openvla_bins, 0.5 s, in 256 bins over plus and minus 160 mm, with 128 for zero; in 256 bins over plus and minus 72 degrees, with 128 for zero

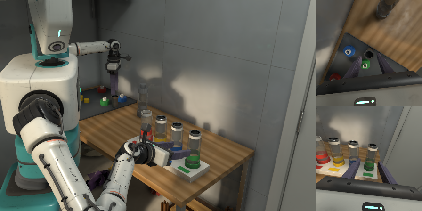R 75 159 1105, 65 4 76, 72 29 -63, 68. L -249 -87 1724, -4 92 38, -9 38 -92, 59. Camera 1547, 4 -92 -38

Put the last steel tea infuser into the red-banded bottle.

128 128 128 128 128 128 135 128 146 135 128 128 128 117
